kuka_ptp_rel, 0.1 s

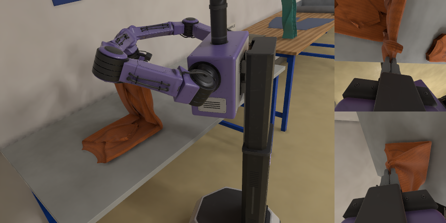R joints 100 39 88 89 -49 -67 84, 590 -45 1091, 22 61 -77, -26 -72 -64, 6. L joints 124 35 74 111 -28 -87 75, 400 34 1094, -9 -24 -97, -33 -91 26, 6. Torso joints 764. Base. Camera -189 991 1557, 39 -77 -50, -91 -38 -13

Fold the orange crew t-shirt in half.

R: PTP_REL {A1 0.28, A2 1.98, A3 -0.22, A4 1.40, A5 -0.25, A6 0.09, A7 0.46}
R: GRIP(5.8)
L: PTP_REL {A1 -0.23, A2 -1.56, A3 0.27, A4 -1.11, A5 0.39, A6 -0.08, A7 -0.59}
L: GRIP(5.7)
SET_base({forward 0.0, left 0.0, turn_left 1.10})
